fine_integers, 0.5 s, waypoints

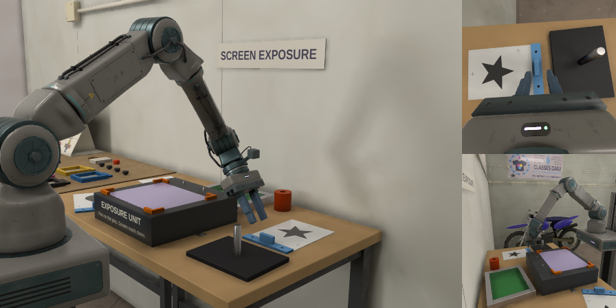R 625 19 69, 8 -57 -82, -99 -15 1, 32. Camera -105 -836 446, 59 79 -19, 80 -60 1
62488,1880,6902,20291,-17326,6304,3178

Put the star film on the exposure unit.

63633,-997,2655,20284,-17433,6434,0
